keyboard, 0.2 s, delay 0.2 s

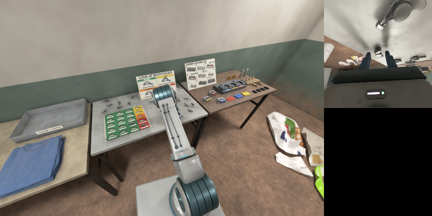R 151 733 683, 62 79 0, 0 -1 100, 42. Base. Camera 757, 0 68 73, 100 0 0

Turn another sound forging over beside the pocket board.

-
